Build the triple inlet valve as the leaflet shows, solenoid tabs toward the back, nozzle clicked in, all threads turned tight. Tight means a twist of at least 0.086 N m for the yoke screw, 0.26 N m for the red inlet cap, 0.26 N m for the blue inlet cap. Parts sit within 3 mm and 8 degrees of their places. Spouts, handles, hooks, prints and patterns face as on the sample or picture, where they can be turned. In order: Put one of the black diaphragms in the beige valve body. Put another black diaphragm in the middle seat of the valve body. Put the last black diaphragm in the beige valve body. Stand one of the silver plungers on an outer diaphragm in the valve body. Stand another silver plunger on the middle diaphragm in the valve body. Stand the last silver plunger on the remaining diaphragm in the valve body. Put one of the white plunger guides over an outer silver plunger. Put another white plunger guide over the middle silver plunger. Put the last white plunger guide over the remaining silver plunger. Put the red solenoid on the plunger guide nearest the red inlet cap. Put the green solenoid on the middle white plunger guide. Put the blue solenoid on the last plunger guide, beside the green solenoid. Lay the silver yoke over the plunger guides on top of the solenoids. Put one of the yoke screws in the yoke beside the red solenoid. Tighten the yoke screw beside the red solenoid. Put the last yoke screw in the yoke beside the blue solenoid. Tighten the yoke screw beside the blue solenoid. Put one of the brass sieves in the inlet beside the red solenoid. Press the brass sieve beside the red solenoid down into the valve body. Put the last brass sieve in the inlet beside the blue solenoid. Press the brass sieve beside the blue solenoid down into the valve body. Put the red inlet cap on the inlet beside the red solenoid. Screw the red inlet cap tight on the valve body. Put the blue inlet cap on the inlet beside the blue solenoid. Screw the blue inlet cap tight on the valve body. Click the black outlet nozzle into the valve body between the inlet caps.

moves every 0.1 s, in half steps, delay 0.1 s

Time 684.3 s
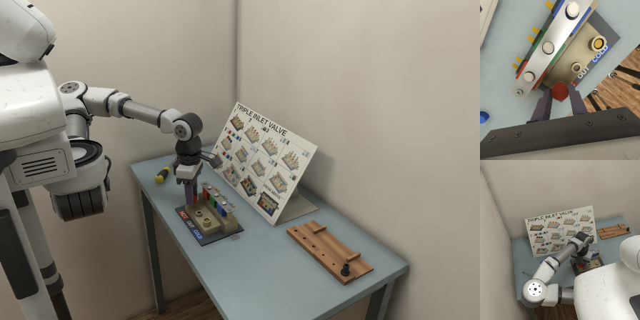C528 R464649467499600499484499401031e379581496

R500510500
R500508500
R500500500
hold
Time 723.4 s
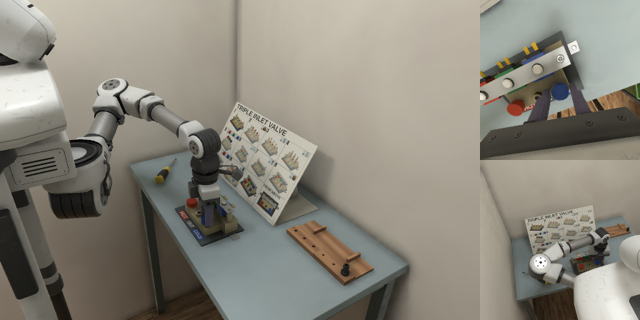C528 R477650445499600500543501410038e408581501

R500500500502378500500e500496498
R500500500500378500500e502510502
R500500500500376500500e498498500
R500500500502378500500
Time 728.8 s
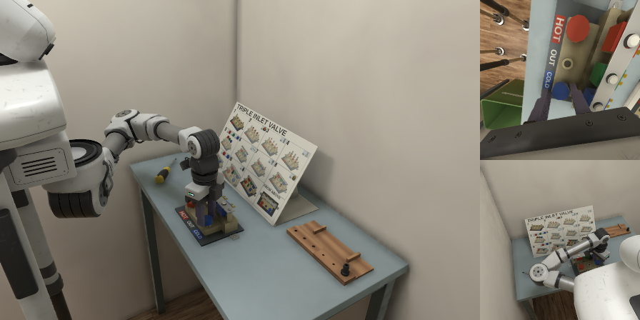C528 R477651445499600500554500584038e412606505

hold
hold
R502500500500450500500
R502500502500400500500
R502500502500378500500
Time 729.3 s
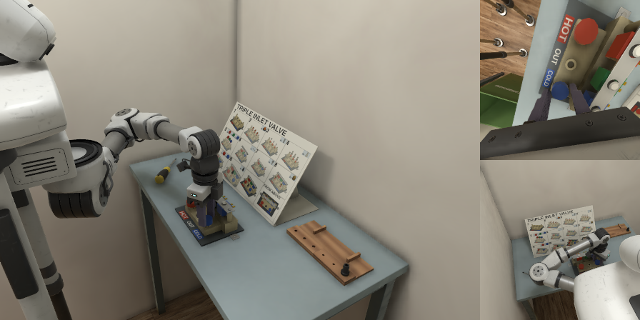C528 R477651445499600501532500595038e412605505

R500500500500378500500
R500500500500378500500
R500500500500378500500
R500500500500378500500
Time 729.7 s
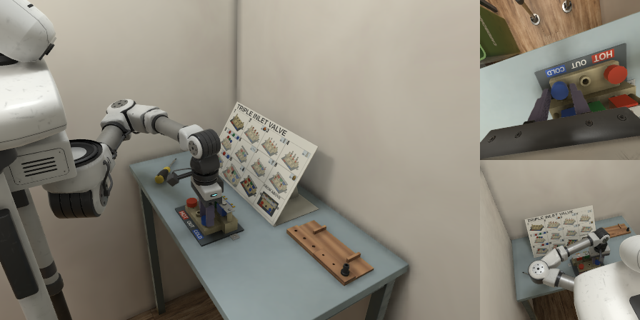C528 R477651445499600500447499585038e410597505

R500500500500378500500
R500500500500378500500
R500500500500378500500
R500500500500378500500
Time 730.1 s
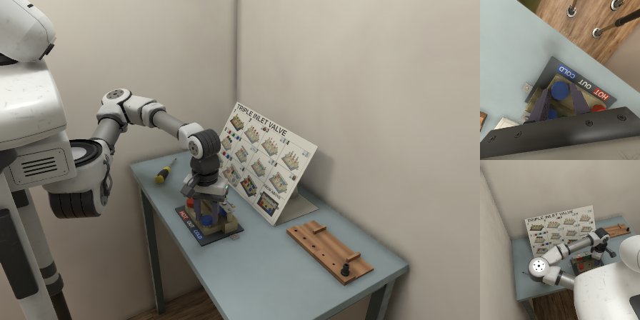C528 R477651445499600500401499511038e409589503

R500500498500378500500
R500500498502376500500e501480494
R500500500502376500500e500494498
R500500500500378500500e498498500
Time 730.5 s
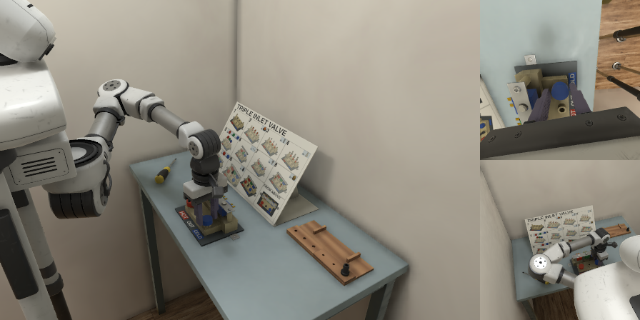C528 R477651445499600501430500429038e408581501

R500500500500378500500e500500500
R500500500500378500500e498494498
R500502500500378500500e500504500
R500500500502378500500e498494500
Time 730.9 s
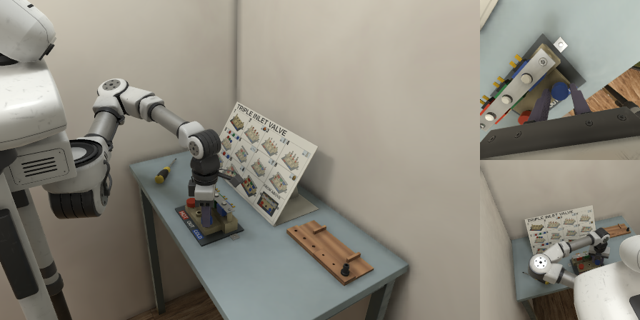C528 R477651445499600500511500401038e408581501

R500500500502378500500e500502502
R500500500502378500500e498494500
R500500500500378500500e499510504
R500500500500378500500e500500500
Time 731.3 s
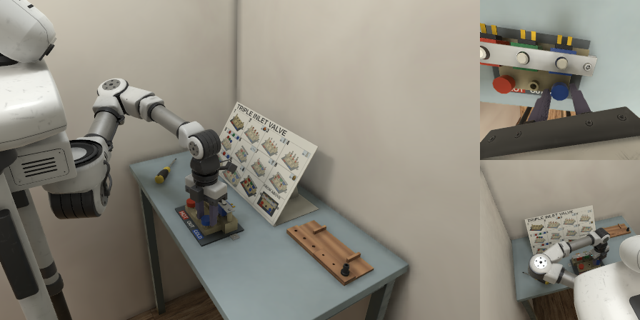C528 R477651445499600500590501456038e408581501

R500500500500376500500e495480493
R500500500502376500500e501492496
R500500500502386500500e500496498
R500500500500428500500
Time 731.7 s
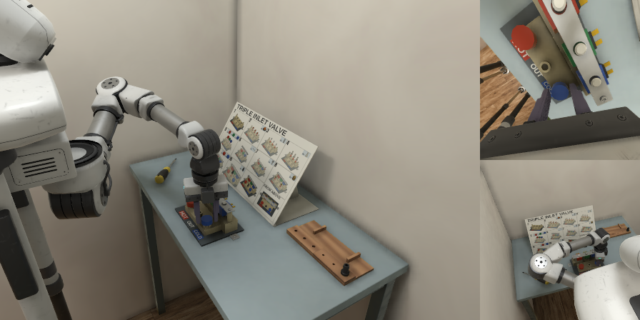C528 R477651445499600500595501533038e407579500

R500500500500472500500
hold
hold
hold
R500500500500500500490
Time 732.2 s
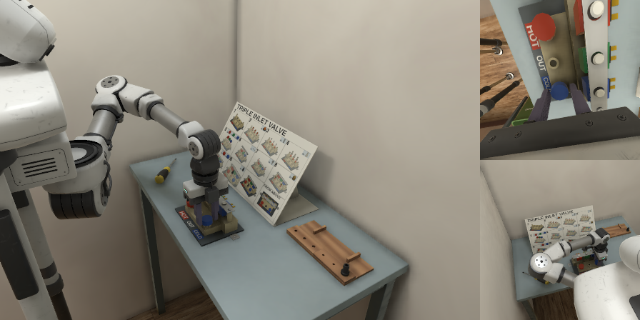C528 R477651445499600500585501552038e407578500

hold
hold
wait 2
R500500502500500500493
R500500502500528500500
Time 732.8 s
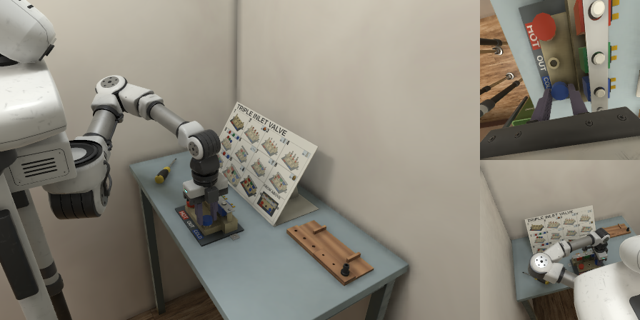C528 R477651445499600500585501552031e407578500

R500500502500576500500
R500500502500610500500e505546515
R500500502500620500500
R500500502500622500500
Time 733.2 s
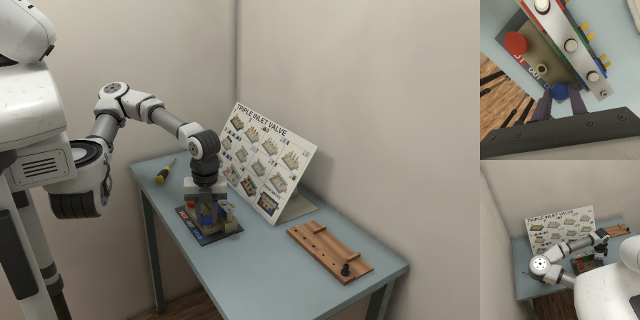C528 R477651445499600500600501497031e408583502

R500500502500622500500
R500500502500622500500
R500500502498622500500e504546509
R500500502498624500500
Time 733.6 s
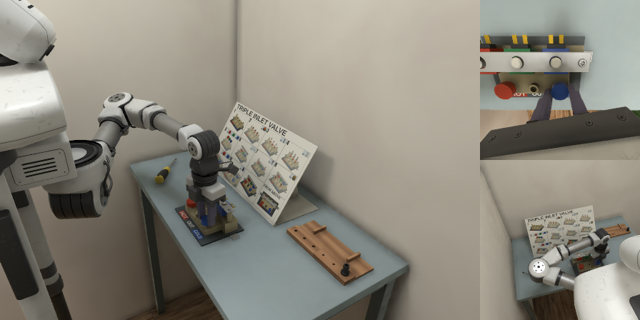C528 R477651445499600501561501421031e409592504

R502500502500624500500
R502500502498622500500
R502500502498622500500e506540503
R500500502498622502500
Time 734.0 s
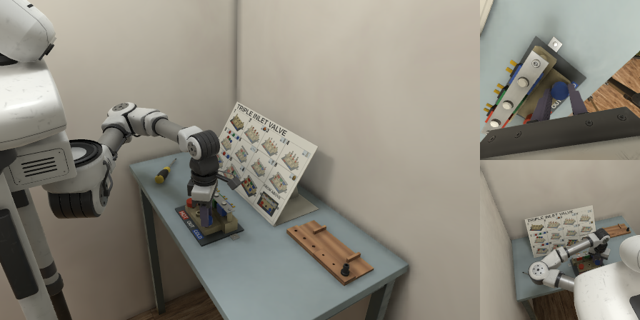C528 R477651445499600501476501403031e411600505

R500500500498622502500e504514501
R500500500498622502500e500498500
R500500500498622502500
R500500500500622502500e502502500
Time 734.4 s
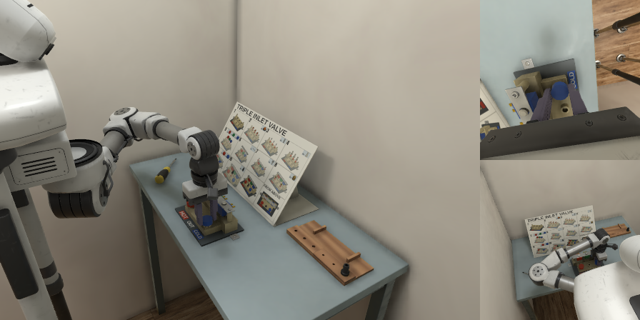C528 R477651445500600501409500458031e411604505

R500500500500624502500e500492500
R500498500500624502500
R500498500500622502500e504504501
R500498500500622502500e500488500
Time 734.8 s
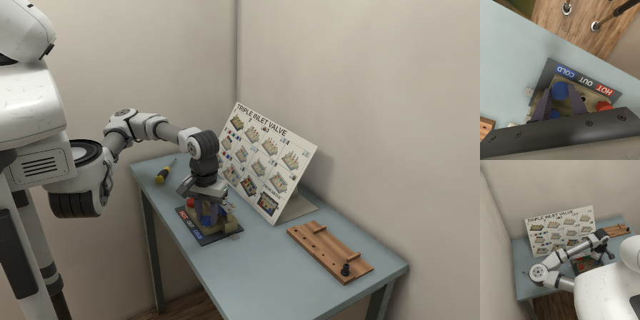C528 R477651445500600500411500545031e411605505

R500498500502622502500
R500498502502622502500e506506501
R498498502502624502500e500484500
R498498502502624500500
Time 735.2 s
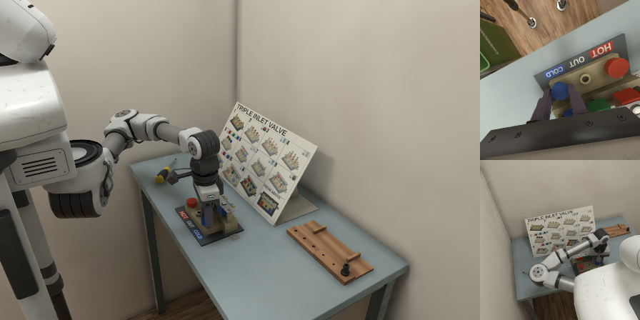C528 R477651445499600500479500598031e411606505

R498498502502622500500
R500498502502596500500
R500498502502548500500
hold
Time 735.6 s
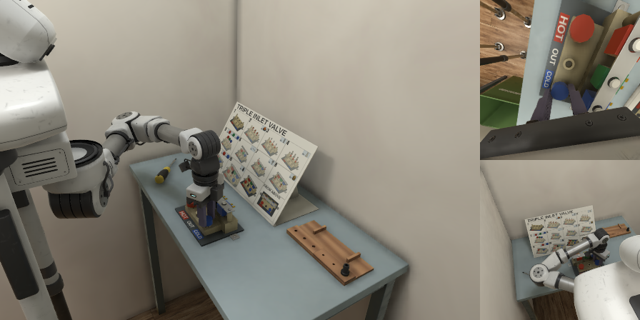C528 R477651445499600500552501585031e412607506

hold
R500498502502500500510
R500498502502500500507
hold
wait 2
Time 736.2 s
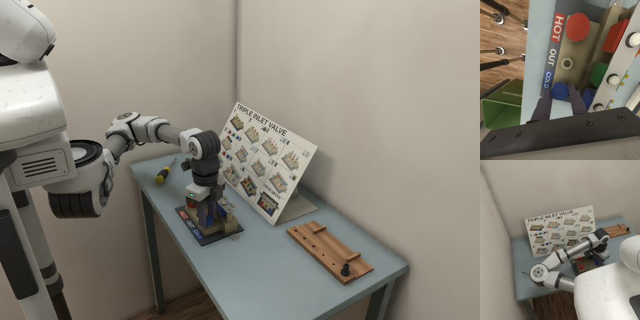C528 R477651445499600500554501584031e413608506

hold
hold
hold
R498500500500456500500
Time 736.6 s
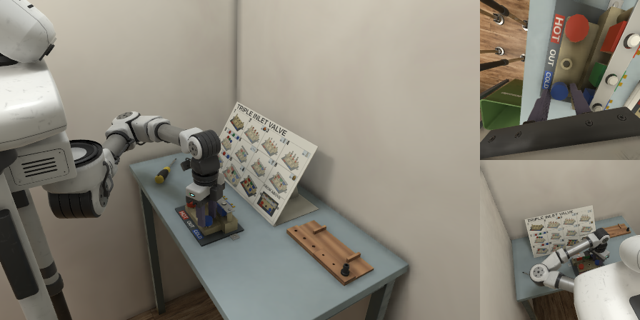C528 R477651445499600501554500584038e413607506

R498500498500414500500
R498500498500396500500
R500500500500394500500
R500500500500394500500
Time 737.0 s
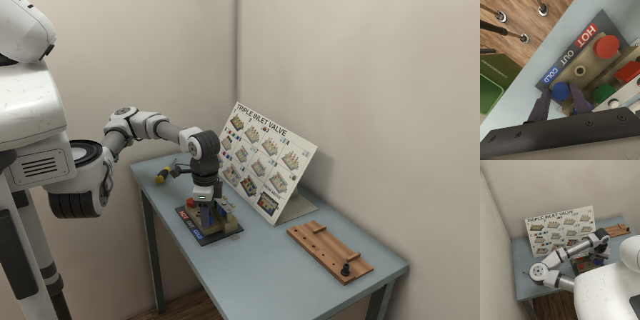C528 R477651445499600500498500600038e412604505

R500500500500394500500
R500500500500396500500
R500500500500402500500
R500500500500438500500
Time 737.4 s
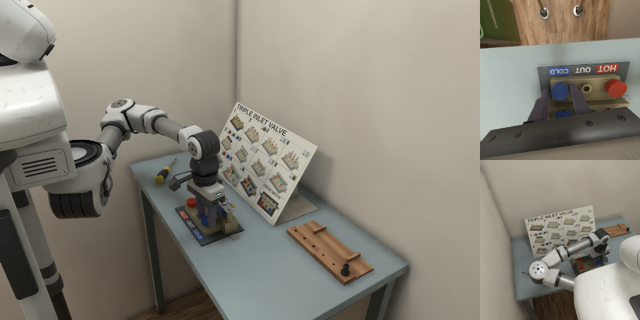C528 R477651445499600500423499564038e410595504

R500500500500476500500
hold
hold
R500500500500500500489
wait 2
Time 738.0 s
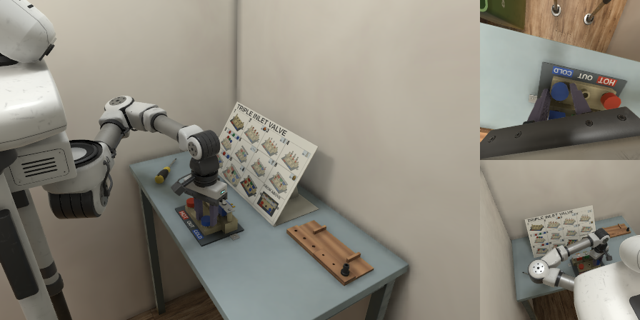C528 R477651445499600500417499555038e409595504

hold
hold
hold
R500500500500508500500
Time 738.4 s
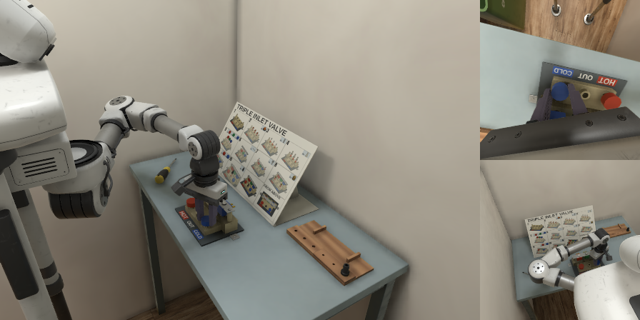C528 R477651445499600500417499555032e410595504

R502500502500542500493
R502500502500578500504
R502500502500598500500
R502500500500598500500
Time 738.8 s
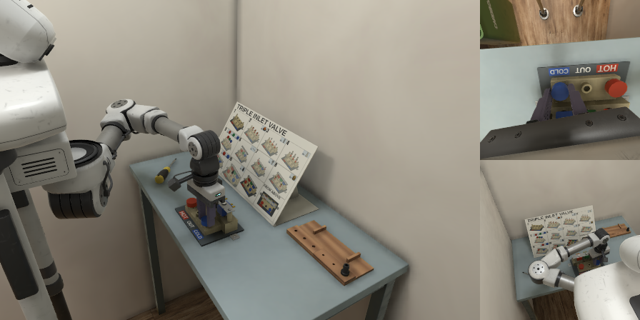C528 R477651445499600500443499582031e410597505

R502498500500582500500
R502498500498566500500
R502498500500558500500
R500498500500554498500
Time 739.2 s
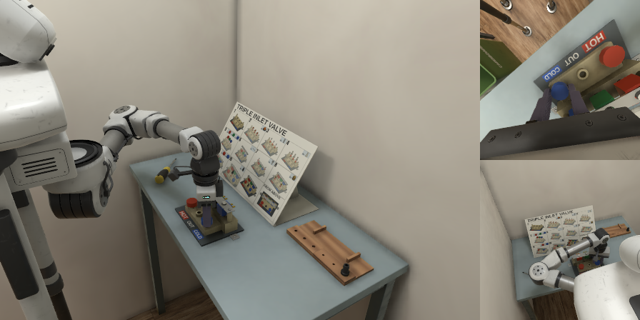C528 R477651445499600500494500600033e411602505

R500500500500536500500
R500500500500516500500
hold
hold
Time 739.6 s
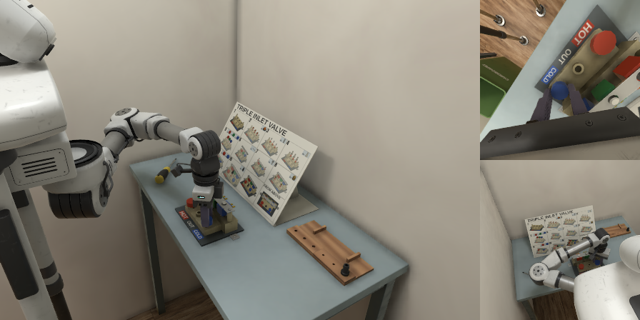C528 R477651445499600500513500599031e412604505

R498500502500502500510
R498500502500502500509
hold
R500500500
hold
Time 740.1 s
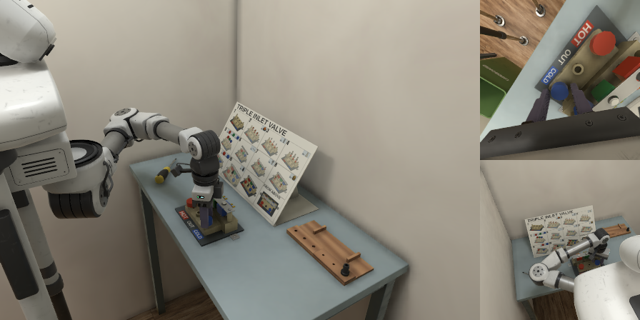C528 R477651445499600500514500599041e412604505

hold
hold
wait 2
R500488500
R502474498
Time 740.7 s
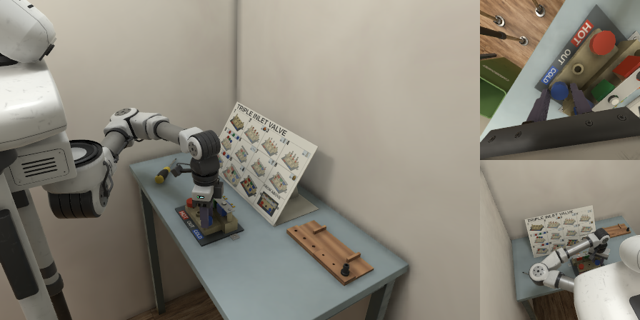C528 R477651445499600500514500599040e412604505

R511456494500498500500
R527442487500492500500
R556444474500484500500
R579456459500478500500
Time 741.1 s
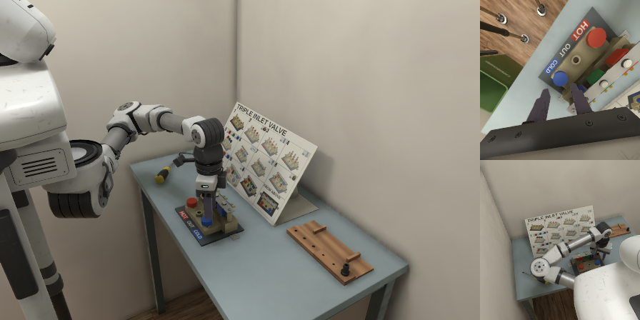C528 R483640442499600500508500600040e420596504

R592470452500474500500
R596480451500472500500
R598488451500472500500
R600492451500472500500
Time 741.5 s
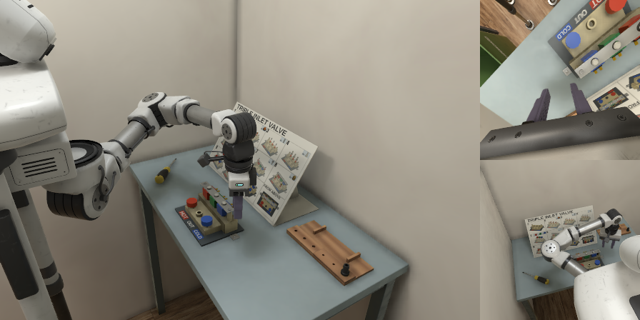C528 R501635433499600500491499600040e437590499

R600496451498470498500
R600498451498470498500
R598500451500472498500
R598504451500472498500
